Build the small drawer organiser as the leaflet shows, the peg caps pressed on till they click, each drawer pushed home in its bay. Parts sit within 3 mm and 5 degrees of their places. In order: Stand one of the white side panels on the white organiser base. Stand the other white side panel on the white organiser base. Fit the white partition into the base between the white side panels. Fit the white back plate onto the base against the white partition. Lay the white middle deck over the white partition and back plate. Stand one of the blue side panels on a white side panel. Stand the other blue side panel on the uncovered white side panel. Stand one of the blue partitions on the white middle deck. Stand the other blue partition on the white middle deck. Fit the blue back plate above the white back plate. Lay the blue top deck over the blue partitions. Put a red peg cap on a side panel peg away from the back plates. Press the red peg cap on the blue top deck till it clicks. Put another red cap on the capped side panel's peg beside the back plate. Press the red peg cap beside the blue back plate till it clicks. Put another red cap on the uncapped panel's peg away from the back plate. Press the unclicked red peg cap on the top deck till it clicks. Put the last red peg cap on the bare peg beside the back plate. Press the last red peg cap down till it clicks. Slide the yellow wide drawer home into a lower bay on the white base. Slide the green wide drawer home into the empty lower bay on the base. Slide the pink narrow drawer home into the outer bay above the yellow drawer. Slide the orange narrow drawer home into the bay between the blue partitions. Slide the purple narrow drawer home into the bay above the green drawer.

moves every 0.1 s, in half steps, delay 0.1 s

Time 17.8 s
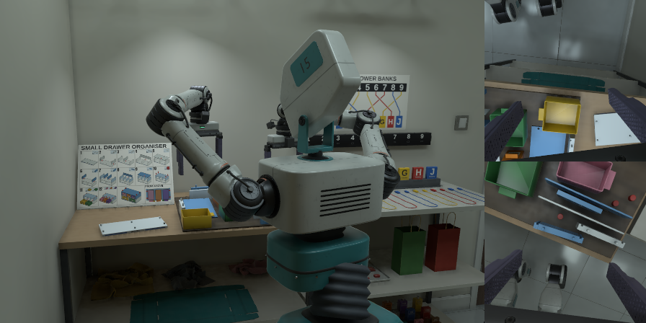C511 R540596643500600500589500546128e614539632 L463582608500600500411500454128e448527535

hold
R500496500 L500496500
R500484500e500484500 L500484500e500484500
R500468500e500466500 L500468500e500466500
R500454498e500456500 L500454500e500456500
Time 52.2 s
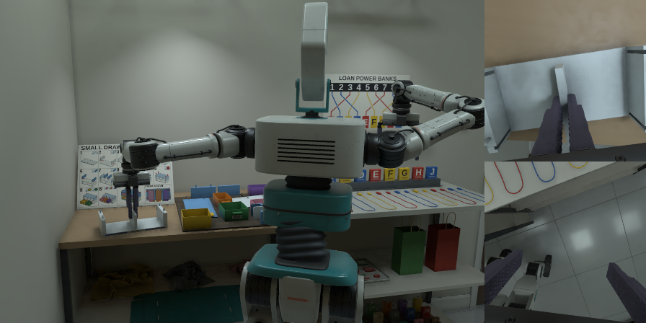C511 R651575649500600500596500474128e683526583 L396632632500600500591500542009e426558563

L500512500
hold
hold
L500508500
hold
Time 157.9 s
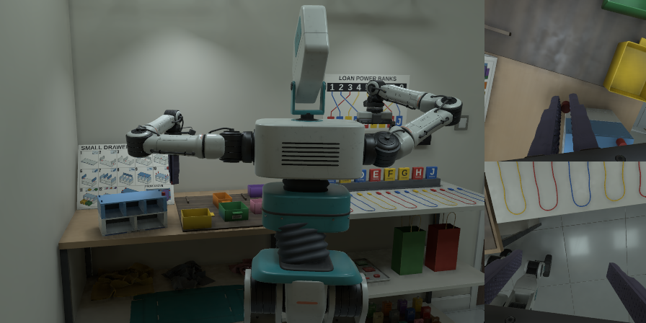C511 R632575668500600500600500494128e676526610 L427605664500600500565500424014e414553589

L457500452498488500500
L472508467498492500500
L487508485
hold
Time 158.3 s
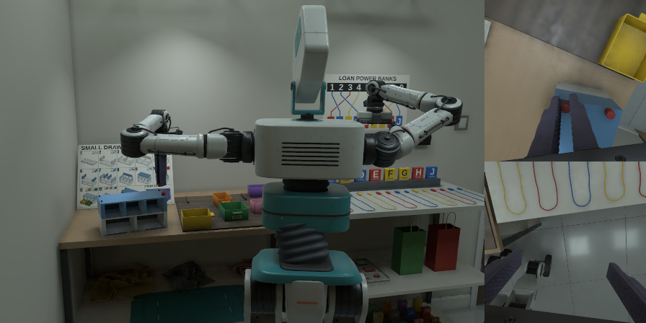C511 R632575668500600500600500494128e676526610 L419606654500600500570500429014e414551580

hold
hold
hold
L500506500
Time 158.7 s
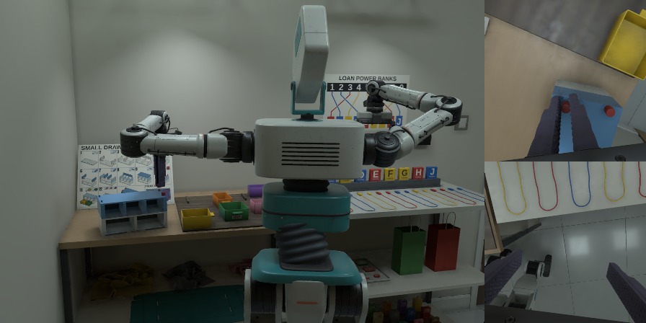C511 R632575668500600500600500494128e676526610 L419606654500600500570500429014e414551581

L500512500
L500514500
L500514500
L500512500
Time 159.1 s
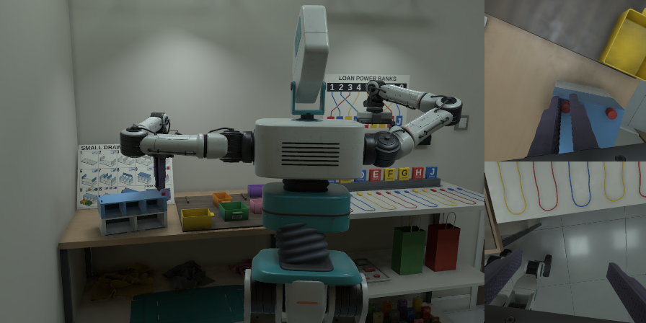C511 R632575668500600500600500494128e676526610 L419608654500600500570500429014e414551580

L500510500
L500506500
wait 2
L500506500500498500510
L500506500500498500507
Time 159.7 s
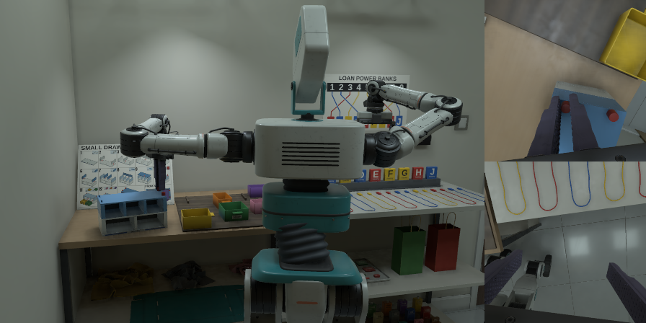C511 R632575668500600500600500494128e676526610 L419609655500600500570500429014e414551580

hold
hold
hold
hold
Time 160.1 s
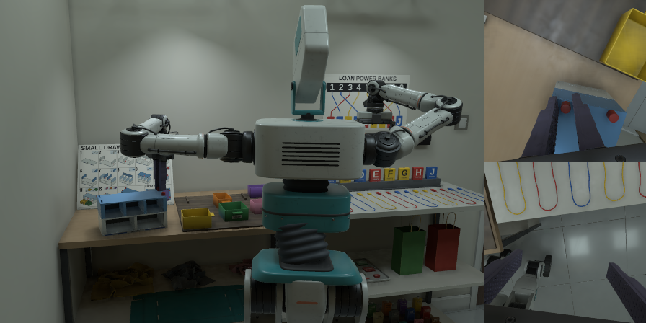C511 R632575668500600500600500494128e676526610 L419610655500600500571500429024e414551580

L500492500
L500480500
L501476496e498506500
L505482489e499506494
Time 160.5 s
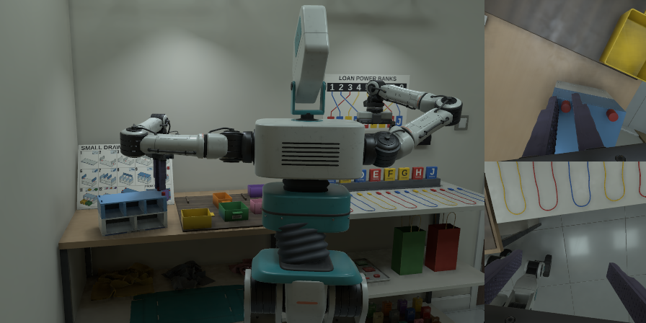C511 R632575668500600500600500494128e676526610 L419608655500600500571500429021e414551580

L506490483
L506502481
L505512485
L504522493
